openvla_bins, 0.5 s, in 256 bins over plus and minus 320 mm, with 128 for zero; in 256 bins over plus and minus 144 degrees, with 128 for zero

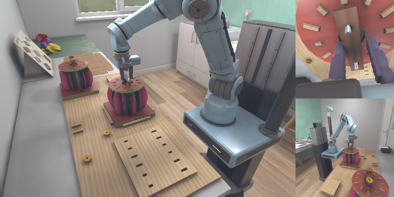R -107 -94 799, 1 85 53, 89 -24 38, 29. Base. Camera 540, 0 -85 -53

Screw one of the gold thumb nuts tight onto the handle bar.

127 124 125 128 128 128 103 128 128 128
